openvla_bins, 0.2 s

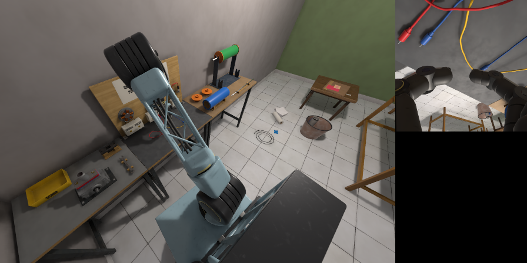R -211 -88 1035, 20 57 80, 1 -82 58, 25, tips 0 -25 158, 30 124 157, 0 23 160, -30 125 157. Base. Camera 830, 0 -66 -75

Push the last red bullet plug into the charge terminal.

123 148 115 121 157 160 41 128 128 128 128 128 128 128 128 128 128 128 128 128 128 128
